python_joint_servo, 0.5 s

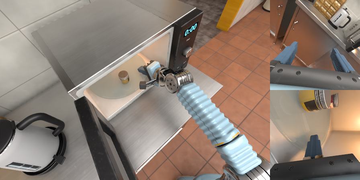R joints 130 -21 70 74 29 35 67, 483 -645 965, 64 -62 -45, 34 -30 89, 0. L joints 16 -47 -4 127 48 52 131, 321 260 937, 85 -47 -24, -34 -84 43, 94. Torso joints 234. Camera 416 -242 1448, 15 -51 -85, -99 -10 -12
right.servo_j([2.272, -0.375, 1.217, 1.294, 0.515, 0.607, 1.171])
right.gripper.move(0.000)
left.servo_j([0.277, -0.817, -0.070, 2.210, 0.842, 0.916, 2.291])
left.gripper.move(0.094)
torso.move(0.234)

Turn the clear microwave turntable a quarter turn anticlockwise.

right.servo_j([1.855, -0.448, 0.856, 1.455, 0.445, 0.619, 1.219])
left.servo_j([0.277, -0.817, -0.071, 2.211, 0.842, 0.915, 2.290])
